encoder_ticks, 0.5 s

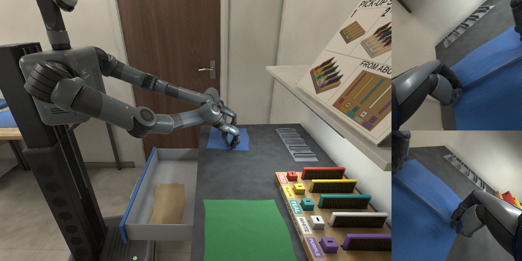R joints 53 2 -55 45 11 -60 70, 700 31 815, 0 1 -100, 99 -16 0, 0, tips 17 33 122, 24 48 123, 6 51 123, -13 48 121. L joints 47 34 -52 58 44 -42 26, 740 223 815, 0 -1 -100, -99 16 0, 0, tips 18 -38 121, 24 -52 123, 6 -50 123, -13 -50 121. Torso joints 689. Base. Camera 445 -892 1379, 8 89 -45, 99 -11 -5
2652,2067,1421,2559,2172,1366,2845,0,17,33,122,24,48,123,6,51,123,-13,48,121,2585,2434,1455,2710,2554,1574,2347,0,18,-38,121,24,-52,123,6,-50,123,-13,-50,121,689,0,0,2048

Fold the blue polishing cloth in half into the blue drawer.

2655,2064,1420,2549,2175,1371,2843,0,21,64,109,22,28,114,6,40,119,-13,48,121,2586,2432,1454,2704,2556,1574,2345,0,21,-64,110,23,-35,116,6,-39,119,-13,-48,121,689,0,0,2048
